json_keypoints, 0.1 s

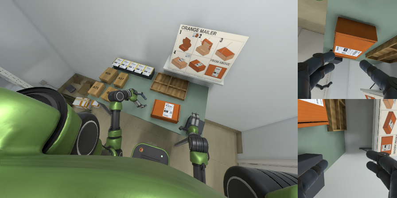R 407 -211 1010, 95 -5 -29, 29 0 96, 70, tips 0 -45 145, 12 42 147, -12 43 147. L 441 150 1012, 11 -69 -71, 98 17 -2, 45, tips 0 31 146, 12 -31 147, -12 -31 147. Base. Camera 96 18 1680, 49 14 -86, 27 -96 0
{"right": {"points": [292.4, -205.2, 1045.2, 393.6, -211.4, 966.8, 420.2, -211.5, 1052.9], "thumb": [0.0, -44.6, 145.3], "index": [11.5, 42.5, 146.7], "middle": [-11.5, 42.8, 146.7]}, "left": {"points": [428.2, 233.2, 1097.3, 472.9, 155.5, 1011.3, 409.0, 144.3, 1012.6], "thumb": [0.0, 31.2, 145.9], "index": [11.5, -30.8, 147.1], "middle": [-11.5, -30.8, 146.9]}, "base": [0.0, 0.0, 0.000]}

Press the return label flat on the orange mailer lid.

{"done": true}
